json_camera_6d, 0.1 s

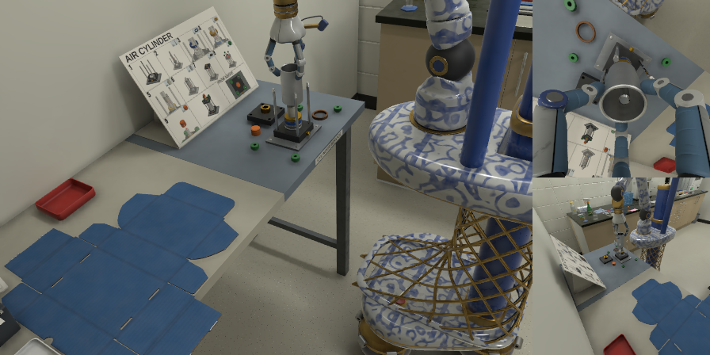R 66 -287 1262, 11 79 61, -53 56 -63, 52, tips 0 -32 146, 31 17 146, -29 17 146. Base. Camera 1580, -10 -78 -61
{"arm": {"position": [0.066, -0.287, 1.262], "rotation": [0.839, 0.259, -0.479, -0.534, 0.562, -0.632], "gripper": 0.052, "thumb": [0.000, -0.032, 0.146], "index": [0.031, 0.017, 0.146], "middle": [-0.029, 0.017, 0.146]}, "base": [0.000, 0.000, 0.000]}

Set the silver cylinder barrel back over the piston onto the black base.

{"arm": {"position": [0.068, -0.265, 1.279], "rotation": [0.839, 0.263, -0.476, -0.534, 0.561, -0.632], "gripper": 0.037, "thumb": [0.000, -0.016, 0.140], "index": [0.009, 0.006, 0.138], "middle": [-0.008, 0.007, 0.138]}, "base": [0.000, 0.000, 0.000]}
